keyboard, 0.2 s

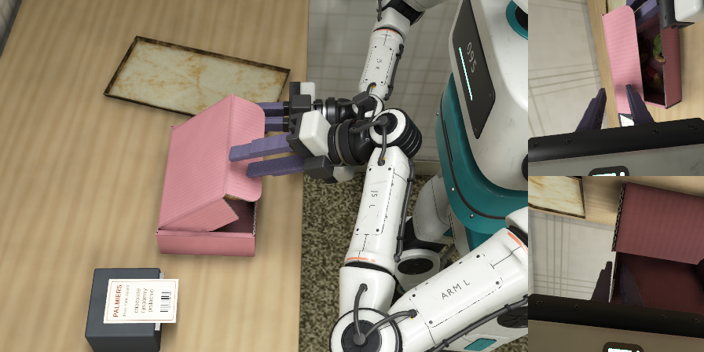R -72 977 792, -100 7 4, -3 2 -100, 16. L -30 895 635, -83 52 19, 53 85 -3, 40. Base. Camera 1094, 0 83 56, 100 0 0

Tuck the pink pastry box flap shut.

R> d30 r4 w2 L> d3 r1 w2
